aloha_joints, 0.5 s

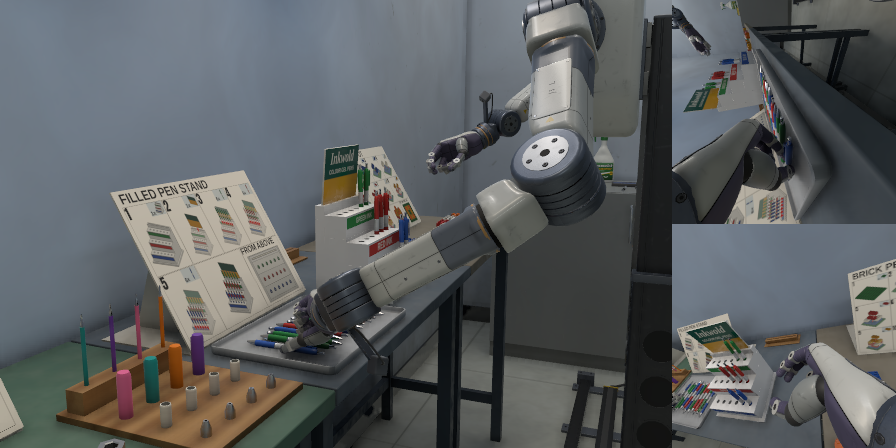R joints 15 97 -56 129 -119 -6 -104, 389 -250 1072, 5 82 -57, 99 -11 -8, 30, tips 15 24 124, 24 69 126, 7 69 125, -10 40 66, -22 39 60. L joints -15 51 -6 72 -44 47 5, 445 453 835, 82 0 -57, 0 100 0, 0, tips 15 -37 125, 16 -59 125, 6 -44 72, -10 -40 64, -21 -40 58. Torso joints 845. Base. Camera -65 1373 1221, 41 -89 -17, -91 -42 -1
[-0.263, 0.886, -0.105, 1.259, -0.764, 0.826, 0.090, 0.00, 0.015, -0.037, 0.125, 0.016, -0.059, 0.125, 0.006, -0.044, 0.072, -0.010, -0.040, 0.064, -0.021, -0.040, 0.058, 0.254, 1.694, -0.981, 2.251, -2.077, -0.105, -1.808, 0.32, 0.015, 0.024, 0.124, 0.024, 0.069, 0.126, 0.007, 0.069, 0.125, -0.010, 0.040, 0.066, -0.022, 0.039, 0.060, 0.845, 0.000, 0.000, 0.000]

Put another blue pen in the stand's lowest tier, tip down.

[-0.290, 0.903, -0.095, 1.301, -0.757, 0.800, 0.119, 0.00, 0.016, -0.040, 0.124, 0.017, -0.056, 0.124, 0.006, -0.044, 0.070, -0.010, -0.041, 0.061, -0.021, -0.040, 0.056, 0.254, 1.695, -0.981, 2.252, -2.076, -0.106, -1.808, 0.32, 0.015, 0.023, 0.125, 0.024, 0.069, 0.125, 0.007, 0.069, 0.125, -0.010, 0.040, 0.066, -0.021, 0.039, 0.060, 0.845, 0.000, 0.000, 0.000]
